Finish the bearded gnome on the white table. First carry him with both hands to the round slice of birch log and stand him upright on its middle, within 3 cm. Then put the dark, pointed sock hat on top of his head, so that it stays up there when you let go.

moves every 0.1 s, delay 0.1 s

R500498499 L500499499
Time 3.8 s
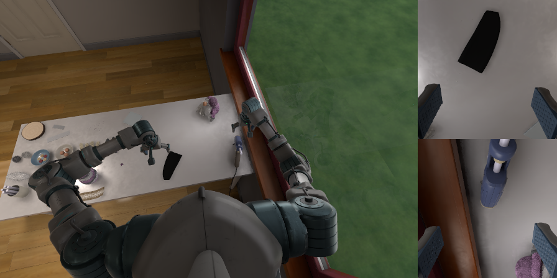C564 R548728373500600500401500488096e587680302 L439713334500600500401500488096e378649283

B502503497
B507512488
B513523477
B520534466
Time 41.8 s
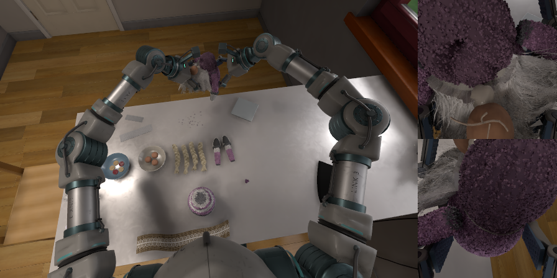C565 R505636380429569514495476597078e589597306 L494636379564569534523524406076e417617294

B500509504
B500509504
B500510505
B500510505
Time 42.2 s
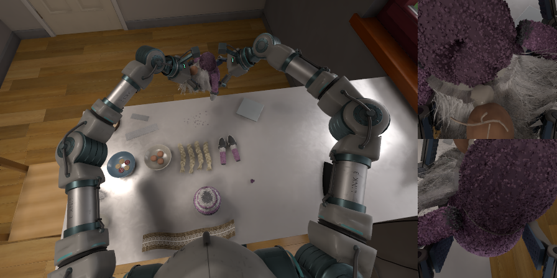C565 R505636380429569514495476597078e590597306 L494636379564569534524524406076e417617294

B500510505
B500510505
B500510505
B501509504
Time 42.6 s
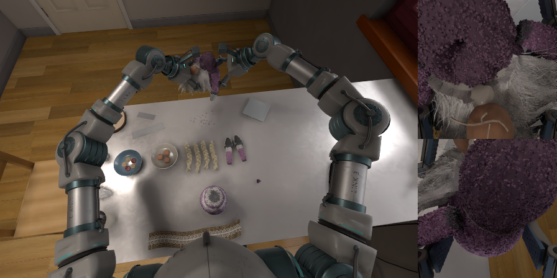C565 R505636380429569514495476597078e591597305 L494636379564569534524524406076e418617294

B501508504
B500507503
B500506503
B500505502
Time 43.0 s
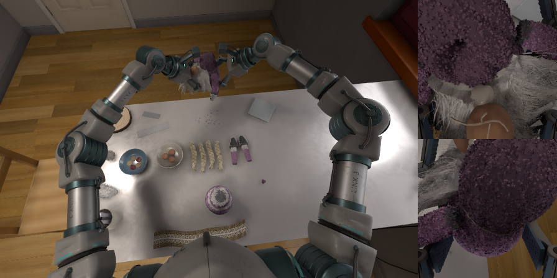C565 R505636380429569514495476597078e590597306 L494636379564569534524524406076e418617294

B500504502
hold
hold
B500501500
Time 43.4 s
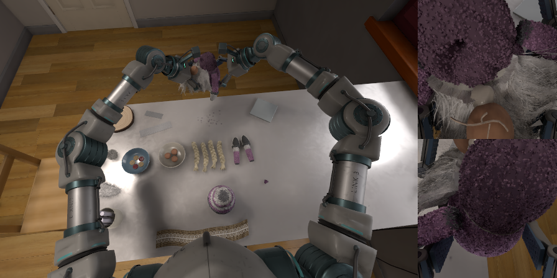C565 R505636380429569514495476597078e591597306 L494636379564569534524524406076e418617294

B500503501
B500504502
B500506503
B500507503
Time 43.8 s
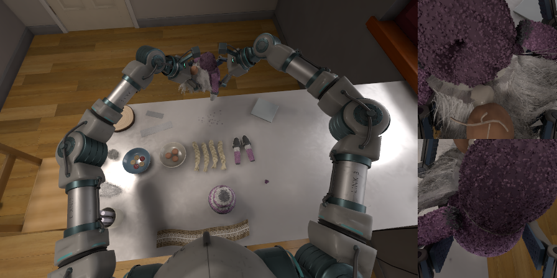C565 R505636380429569514495476597078e589597305 L494636379564569534523524406076e417617294

B500508503
B501509504
B501510505
B500510505
